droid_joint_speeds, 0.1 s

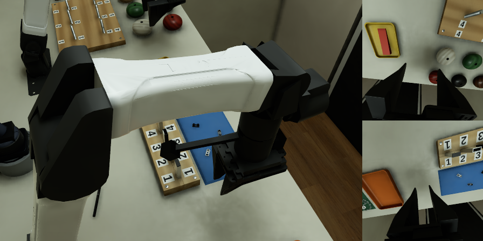R joints 5 22 82 78 90 7, 378 -266 107, -3 0 -100, 3 100 0, 30. L joints 2 25 77 78 91 0, 398 293 109, 0 2 -100, 4 100 2, 75. Camera 233 -508 619, 19 61 -77, 94 -33 -2

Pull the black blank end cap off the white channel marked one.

[0.58, -0.70, 0.76, -0.47, 0.00, 0.51, 0.60, 0.00, 0.00, 0.00, 0.00, 0.00, 0.00, 0.00]
